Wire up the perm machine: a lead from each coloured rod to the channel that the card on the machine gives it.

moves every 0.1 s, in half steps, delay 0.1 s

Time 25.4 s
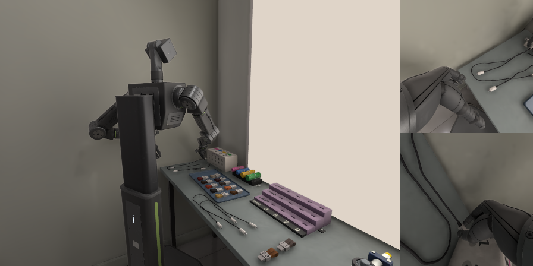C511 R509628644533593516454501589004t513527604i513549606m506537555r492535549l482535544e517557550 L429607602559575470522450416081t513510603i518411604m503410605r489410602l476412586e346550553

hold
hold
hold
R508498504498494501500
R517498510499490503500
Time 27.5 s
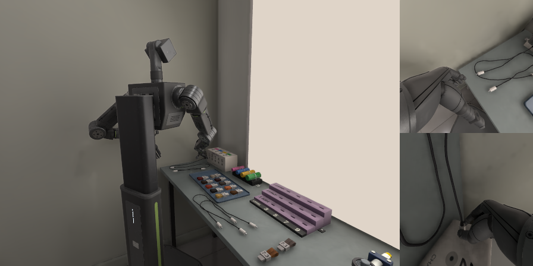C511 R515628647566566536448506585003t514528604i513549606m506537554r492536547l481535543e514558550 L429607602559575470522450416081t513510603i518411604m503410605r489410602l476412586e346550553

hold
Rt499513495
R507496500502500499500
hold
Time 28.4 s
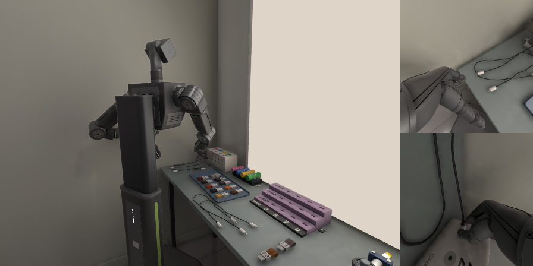C511 R515628648568563538448505585003t515528603i513549606m506538553r492536547l481535543e513558550 L429607602559575470522450416081t513510603i518411604m503410605r489410602l476412586e346550553

R521500502500498500500t500522491
R524498503
R524498503t499522491i504475488
hold
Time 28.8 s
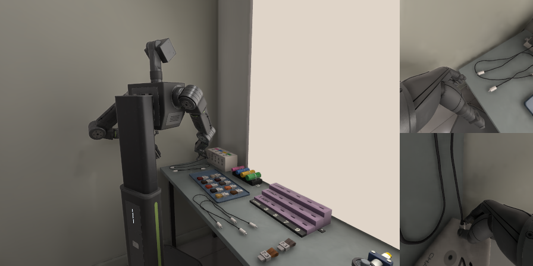C511 R516628648567563539447505584002t516529603i514549606m506538553r492536547l481535543e513558550 L429607602559575471522450416081t513510603i518411604m503410605r489410602l476412586e346550553

hold
hold
hold
R509500499t498520492i504476489
R502498496499504498500t497517493i503479490
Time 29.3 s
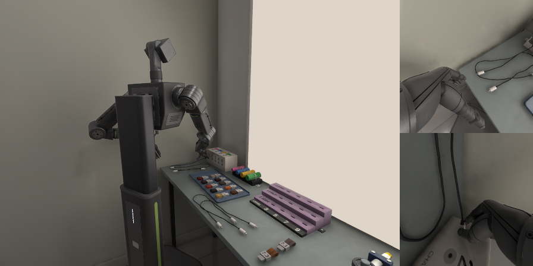C511 R517628648567563539446505584002t515529603i514549606m506538553r492536547l481535543e513558551 L429607602559575471522450416081t513510603i518411604m503410605r489410602l476412586e346550553

R497498495t497516494i503480492
R493498493500504500500t498514495i503481493
R493498493t498513495i502482493
hold
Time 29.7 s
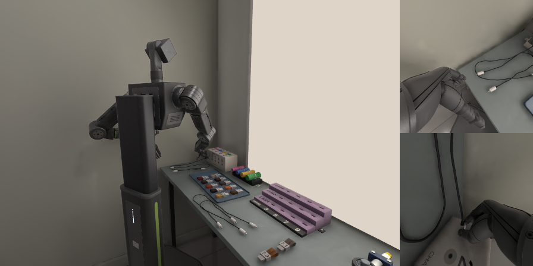C511 R517628648568563538448506585003t513529604i513550606m506538553r492536547l481535543e513558550 L429607603558575470522450416081t513510603i518411604m503410605r489410602l476412586e346550553

Rt500512496i503483493
hold
hold
Ri503484494
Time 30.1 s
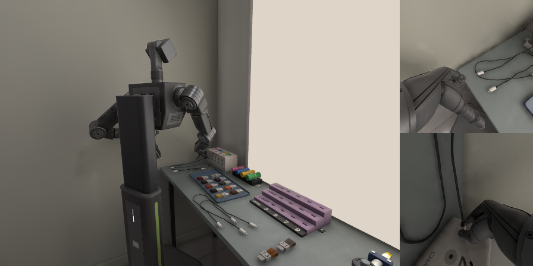C511 R516628648568563537448505585003t512528604i513549606m506538553r492536547l481535543e513558550 L429607603558575470522450416081t513510603i518411604m503410605r489410602l476412586e346550553

R498496497t500507498i501492498
R501496497t500501500i500501500
R502496499t500499500
Rt500499500i500501500
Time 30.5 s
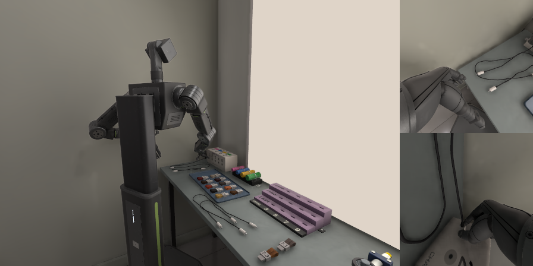C511 R516628648568563537448505585005t512527604i513551606m506538553r492536547l481535543e513558550 L429607602559576470522450416081t513510603i518411604m503410605r489410602l476412586e346550553

R499496498t500498500i500502500
R497496495t500497500i500503500
R492490491t500496500i499505500
R484484484t500494500i499507499m500500502r500500503l501498502e525500487
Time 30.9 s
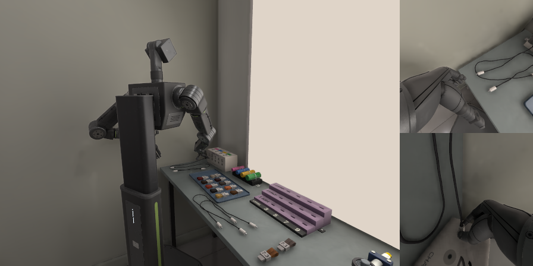C511 R516627648568563537448505585009t512525604i513553606m506538553r492536547l481535543e513558550 L429607602559575470522450416081t513510603i518411604m503410605r489410602l476412586e346550553

R473472468499506503500t501496500m500498504r500498505l501498505e539506476
R460460442498518508500i500503499m500499507r500499503l500499503e546514461
R456458419495532518500m500500504r500498505l500500502
R462466402495544525500m499501503l500500501
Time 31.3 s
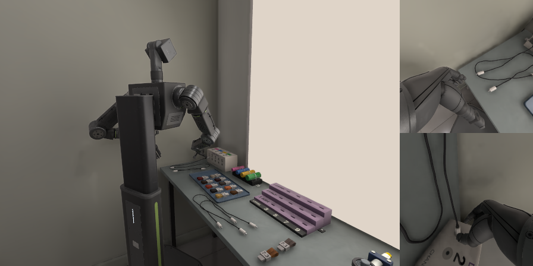C511 R511623642568565533453504588015t513520604i512559605m506537558r492535551l482533547e518559546 L429607602559575470522450416081t513510603i518411604m503410605r489410602l476412586e346550553

R475486396495552528500m499500502r500499504
R487508400496556529500l500500501
R494528410496550527500l500500501
R495540426500540522500m500500502l500500501
